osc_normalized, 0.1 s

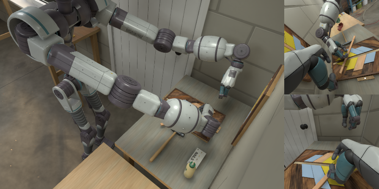R 750 132 921, -51 30 -81, 33 93 14, 7, tips 24 39 132, 26 79 135, 8 54 92. L 846 246 1034, 0 0 -100, -6 100 0, 28, tips 24 -25 133, 25 -92 135, 9 -54 93. Base. Camera 804 -719 1897, -30 62 -73, 89 46 3

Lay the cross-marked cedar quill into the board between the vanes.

[-0.007, -0.010, 0.001, 0.002, -0.061, 0.088, 0.86, 0.000, 0.000, 0.000, 0.000, 0.000, 0.000, 0.000, 0.000, 0.000, 0.000, 0.000, 0.000, 0.000, 0.000, 0.000, 0.53, 0.000, 0.000, 0.000, 0.000, 0.000, 0.000, 0.000, 0.000, 0.000, 0.000, 0.000, 0.000]
